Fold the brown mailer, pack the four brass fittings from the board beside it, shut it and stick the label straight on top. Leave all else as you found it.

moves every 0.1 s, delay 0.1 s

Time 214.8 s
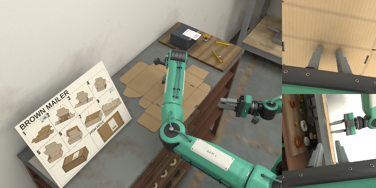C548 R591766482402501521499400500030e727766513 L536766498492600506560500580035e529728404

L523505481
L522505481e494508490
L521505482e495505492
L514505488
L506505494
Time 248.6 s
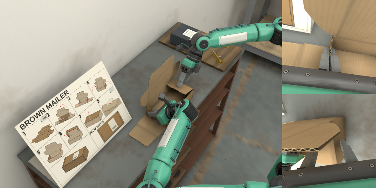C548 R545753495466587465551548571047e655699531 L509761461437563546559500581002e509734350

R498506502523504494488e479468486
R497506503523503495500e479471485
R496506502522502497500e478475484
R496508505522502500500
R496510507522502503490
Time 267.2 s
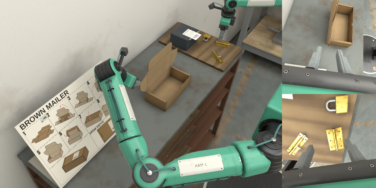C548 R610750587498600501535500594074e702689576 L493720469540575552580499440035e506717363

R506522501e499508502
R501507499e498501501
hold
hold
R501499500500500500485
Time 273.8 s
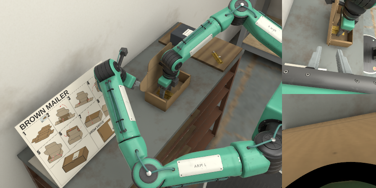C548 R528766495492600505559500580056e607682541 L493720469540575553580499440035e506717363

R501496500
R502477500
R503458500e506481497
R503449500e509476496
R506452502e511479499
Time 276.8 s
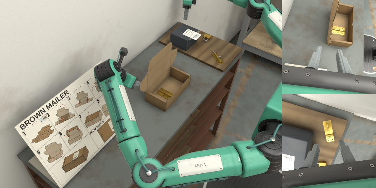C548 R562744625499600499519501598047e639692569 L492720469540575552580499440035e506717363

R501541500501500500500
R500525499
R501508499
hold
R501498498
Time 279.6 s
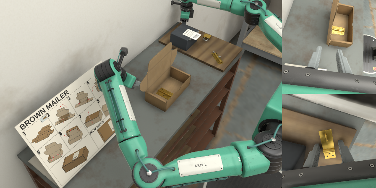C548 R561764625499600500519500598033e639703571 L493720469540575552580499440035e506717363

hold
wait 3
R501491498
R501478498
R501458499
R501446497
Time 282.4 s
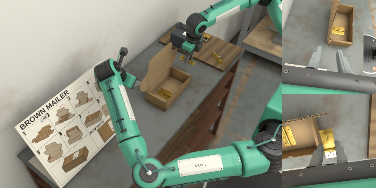C548 R550740520494600506559499581027e633670557 L492720469540575552580499440035e506717364

R460504457e452504469
R463507461e457508470
R475520474e468514480
R489534490e481520494
R498538501e490520502
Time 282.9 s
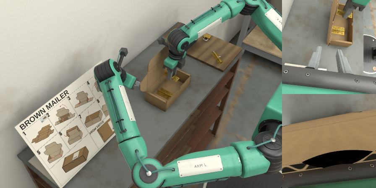C548 R533745500494600506559499581027e615673545 L492720469540575553580499440035e506718364

R501537502e491519502
R501531500e492517501
R501525500500500500510e494514501
R501514501500500500509
hold
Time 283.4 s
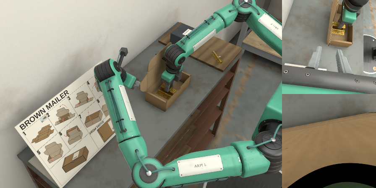C548 R532764500494600505559500581037e611682546 L492720469540575553580499440035e506717363

hold
R502501501
R502486501
R503465500
R504451500
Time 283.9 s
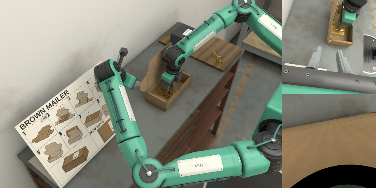C548 R532763501494600505559500581036e612681546 L492720469540575552580499440035e506717363

R507450502e511477498
R516464514e520481507
R529480529e532490521
R539490541e541497530
R543493545e545500531
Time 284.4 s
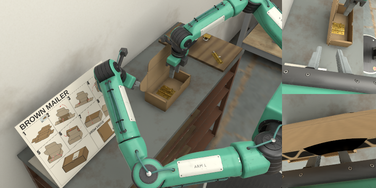C548 R541742509493600505559500581036e628670554 L492720469540575553580499440035e506717364

R543495544e547502529
R542496544e548504526
R543497543500502500500e549506523
R544497543500504499519e550507520
R546501540499509499500e549508517
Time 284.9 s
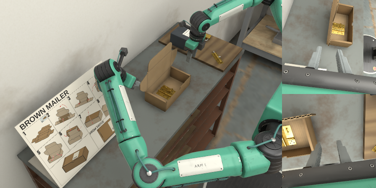C548 R563740534493600505561500580036e655672568 L492720469540575553580499440035e506718363

R548506536498516498500e549511515
R551510532498523498500e548512511
R552514529498527498500e548513508
R551516526497529497500e546515506
R547518524497528497500e543518505
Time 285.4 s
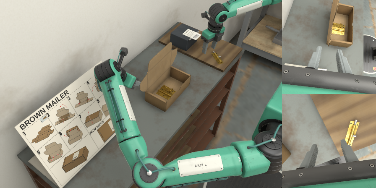C548 R587744551496600503583501556055e678677574 L493720469540575552580499440035e506718364

R534526517499519498500e528518504
R518534508500509499500e510515504
R506526503500504499500
hold
R501500499500500500500
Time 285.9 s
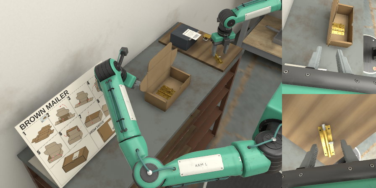C548 R601758560500600501596500529055e691685576 L493720469540575552580499440035e506717364

hold
hold
hold
R499500499500500500497
R499502499500500500497
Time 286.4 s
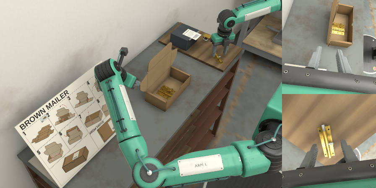C548 R601758560500600501596500529055e691686576 L493720469540575552580499440035e506717364

R498503499
R498504499
R499504499
R500504499
R501505499
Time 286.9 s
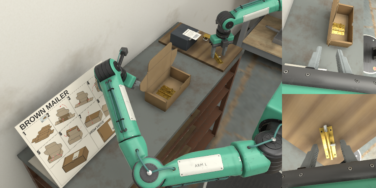C548 R600761559500600501596500529052e690686577 L493720469540575552580499440035e506717364

R501505499
R501505500
R501505500
R501505500
R501505499
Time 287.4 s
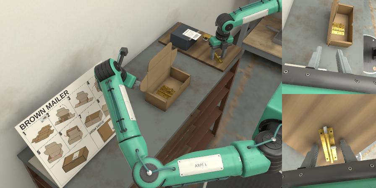C548 R600764559500600501596500529052e689687577 L493720469540575552580499440035e506717364

R501499499
hold
hold
hold
hold
hold
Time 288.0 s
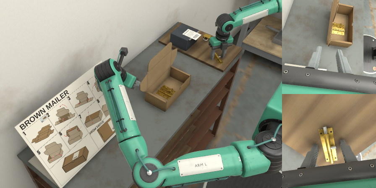C548 R600764559500600501596500528052e689688577 L493720469540575552580499440035e506717364

R501500500500500500460
R501501500500500500460
R501501500500500500460
hold
hold
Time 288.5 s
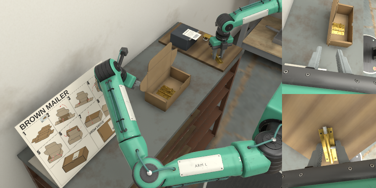C548 R600764559500600501596500529031e689688577 L493720469540575553580499440035e506717364

R501491500
R500478500500499500500
R496463498501497501500
R490455494501494501500e493481495
R474461484502484501500e473478495
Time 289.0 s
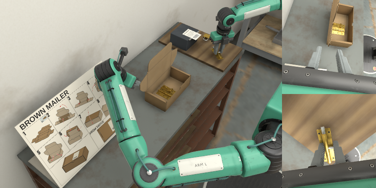C548 R599753559499600501595501532022e690685576 L493720469540575552580499440035e506717364

R458474476503475501500e455481496
R449483471503470502500e446484494
R448486469502470503500e447486492
R451488465502475503500e447489489
R454491462502482502500e446491486
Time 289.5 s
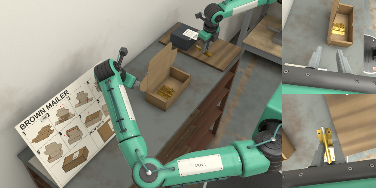C548 R575741544495600504570500572022e669675573 L492720469540575552580499440035e506717364

R456496459501489501500e446493483
R457499455e446494480
R459501454500499501500e447496476
R460501453e448498473
R460501453e450500471
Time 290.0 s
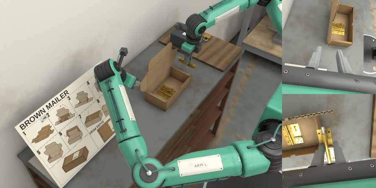C548 R552740520494600505559500581022e640670562 L493720469540575552580499440035e506717363

R460501454e450502468
R460501454e452504465
R460502454e454507462
R463504458e459510463
R468509464e465512466
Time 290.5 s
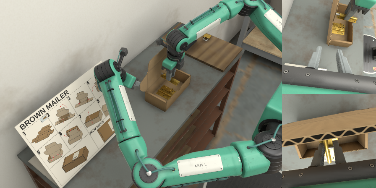C548 R530741494494600505559500581022e614671542 L492720469540575552580499440035e506717363

R480522479
R492536493
R499541502
R501539503e492519501
R501531501
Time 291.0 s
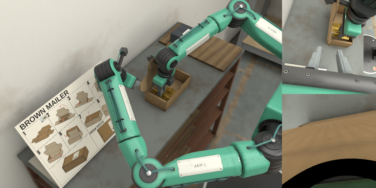C548 R522760487493600505559500581022e602682533 L493720469540575552580499440035e506717364

R501523500501500501519
R501512501
R502503501500500500500
hold
R502496500
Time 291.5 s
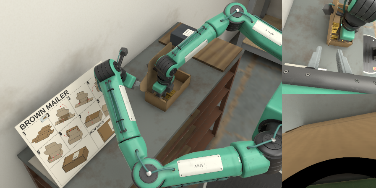C548 R522766486493600505559500581041e600685533 L493720469540575553580499440035e506717363

R502479500
R502459500
R503450499e508477497
R506453502e509478498
R516465514e517483511
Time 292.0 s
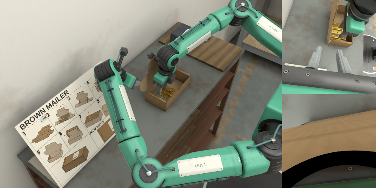C548 R523750486493600505559500581041e603678533 L493720469540575553580499440035e506717364

R527480528e526489525
R536490539e534493534
R540495544e539496536
R541496545e542498535
R541496544e544500533
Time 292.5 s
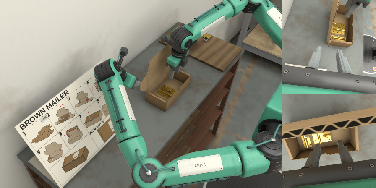C548 R539741505492600505559500581041e619671547 L493720469540575552580499440035e506717364

R542496544e546501531
R542496545e547503528
R541496545e547505525
R541497545499502499524e547507522
R538496547499506499500e546508519
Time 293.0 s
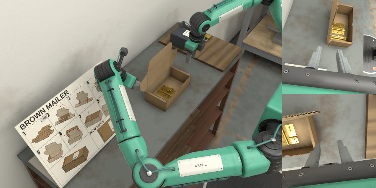C548 R560740529492600505559500581041e645671564 L493720469540575553580499440035e506717363

R535497549500512499500e543508515
R531498550499520499500e537508511
R527498552499528499500e532507508
R524498555499533499500e527507506
R523498555499536499500e523505504
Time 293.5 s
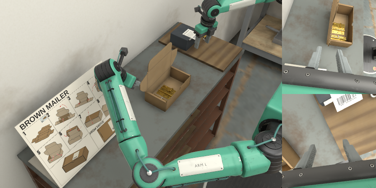C548 R576738557495600505584501555065e668675573 L493720469540575553580499440035e506717363

R523498555498537499500e519505503
R523498555499536500500e516505502
R523498556499536500500e513506502
R522498554499536499500e508506502
R520502549499533499500e504507503
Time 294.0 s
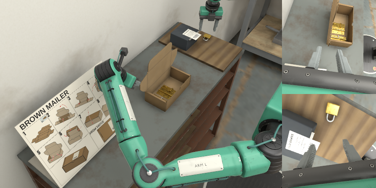C548 R587738588499600502599502489065e680678574 L493720469540575552580499440035e506718364

R517510541499527499500e501513505
R511523525500517500500e500520507
R505534510500507500500
R501540502
R501539499501500500500
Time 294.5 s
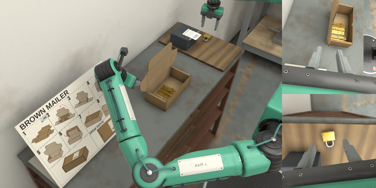C548 R593752604501600500590500456065e682688578 L493720469540575552580499440035e506717363

R501524498
hold
R500499499
hold
R500500499500500500497
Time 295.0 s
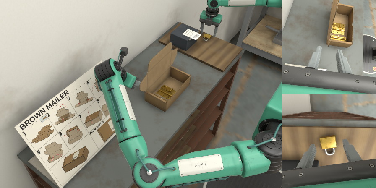C548 R593758604500600501590500456065e682690578 L493720469540575552580499440035e506717363

R500502500500500500497
R499505500
R499507500
R499507500
R500504500
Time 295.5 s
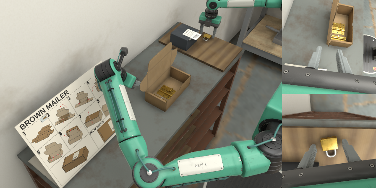C548 R592762604501600501590500456062e681691579 L493720469540575552580499440035e506717363

hold
hold
R501499499500500500460
R500499499500500500460
R500499499500500500460
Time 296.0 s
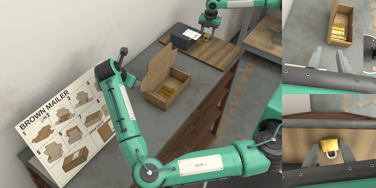C548 R592762604501600501590500456040e681692579 L493720469540575552580499440035e506717363

R501499499500500500490
R501499499500500501490
R501499499500500501490
R501499499500500500500
hold
hold
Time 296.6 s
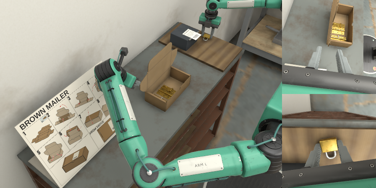C548 R592762604500600501590500456039e681692579 L493720469540575552580499440035e506717363

hold
R500485500e497492498
R500469500e497487497
R500452499e498484496
R500446496500498500500e498482495
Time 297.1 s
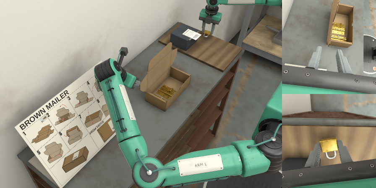C548 R592751604500600501590500456039e682687577 L493720469540575552580499440035e506717363

R495454485501491500500e496483495
R490470471501482500500e494488496
R484486457501472500500e491491497
R480496447502466501500
R479501443502464501500
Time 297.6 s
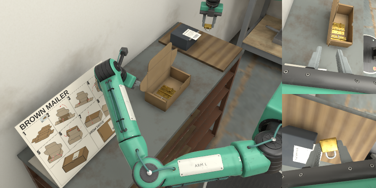C548 R587737590499600503599501487039e681681575 L493720469540575552580499440035e506717363

R480501443501464500500
R480501444501464500500e478494497
R479502444501464501500e475493496
R479501444501464501500e472495496
R478501444501466501500e468496495
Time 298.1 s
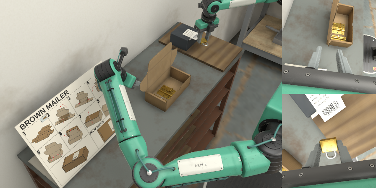C548 R575738556495600505581501558039e669678574 L493720469540575552580499440035e506717363

R474502447501473501500e460495491
R469502451501481501500e455495488
R464502455501489500500e450496485
R460502457500496500500e447497481
R457502458e447498477
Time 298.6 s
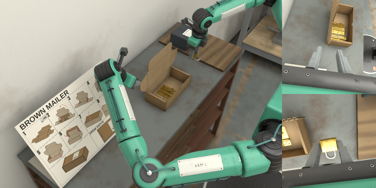C548 R557740529494600505559500581039e645674566 L493720469540575552580499440035e506717363

R458503460500500501500e449500475
R462506464e454503475
R467511469e460507478
R480524483e473514488
R492534496e485518498
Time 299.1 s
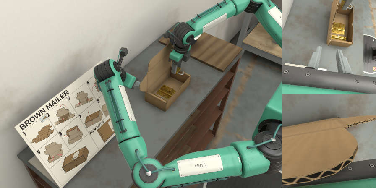C548 R539746511493600505559499581039e623677554 L492720469540575553580499440035e506717363

R500537502e492520503
R501533502e493518502
R501528501e493516501
R502522500500500500510e495512501
R502511500500500500509
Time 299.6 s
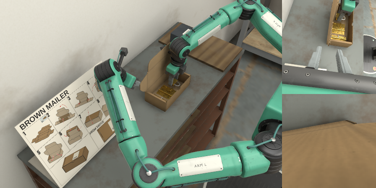C548 R538764511493600505559500581049e619685555 L492720469540575553580499440035e506717363

hold
hold
R501496500
R502478500
R503459500
R504450500500499501500e510478498
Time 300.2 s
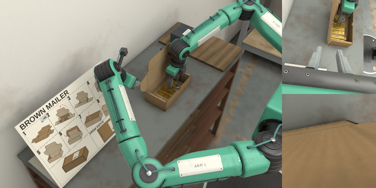C548 R538761511493600505559500581048e620684555 L492720469540575552580499440035e506717363

R507452500498496501487e513481501
R513461503494486502500e521493512
R520470507490477503500
R525476511488472504500
R526478512488470506500
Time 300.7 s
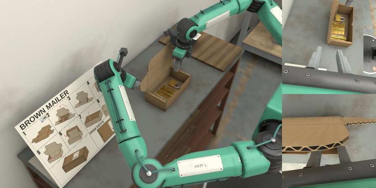C548 R545737513489599493537511592035e635679563 L493720469540575553580499440035e506717363

R522480515491468509500
R517482519493468513500e533520520
R511485525495468517500e533521518
R507487531497468521500e533525517
R505488535498469524500
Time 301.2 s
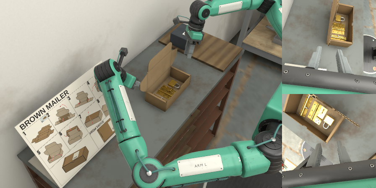C548 R553728524478593470475524594035e654690575 L493720469540575553580499440035e506717363

R503488535499469525500
R502489535499469526500
R499490532499471525500
R487497519500480517500e495518501
R475503505500489509500e479508497
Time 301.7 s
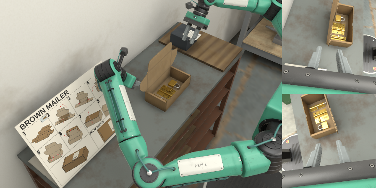C548 R554722542462579452426505567035e664704579 L493720469540575552580499440035e506717363

R480503497
R493500497500499501500
hold
R503499500
hold
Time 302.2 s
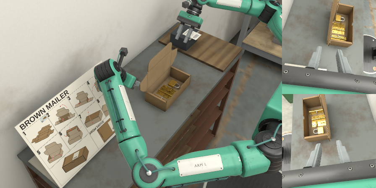C548 R546723543460575447419499559035e659705578 L493720469540575552580499440035e506717363

hold
R496508493 L507510506
R491517487 L513520513500499501500
R489521486 L514525516501499501500
R489520486 L514524516501499501500
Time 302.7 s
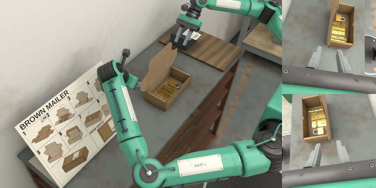C548 R544728539461575447419499559035e656708578 L496726473539575553580500441035e507721364

R489520485 L515523515
R491518486e488504497 L514522514500500501500
R495511491e492503498 L509513509501500501500
hold
hold
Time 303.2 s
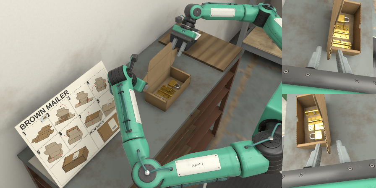C548 R539737533461575447419499559035e652711577 L501737480538575554581502441035e507725366

R501499500500500500465 L501499499500500500465
hold
hold
hold
hold
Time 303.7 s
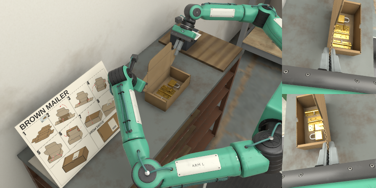C548 R539737533461575447419499559002e652711577 L501736480538575554581502441002e507725366

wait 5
R502499500 L502498499
hold
hold
hold
R504499497501512501500 L505498498500488501500
R506499494501524501500 L508499496501476501500
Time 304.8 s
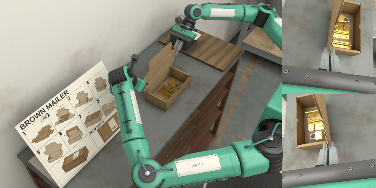C548 R539737533459575448420499560002e654710578 L501736480537575555582502443002e507725363

R508499491501529501500e522485504 L511499495501472501500e505494471
R507499491500529501500e517481502 L511499497501472500500
R505500492500528501500 L510499498501472500500
R504500491500528501500 L510499499501472500500
R503500491501528502500 L510499500502472501500
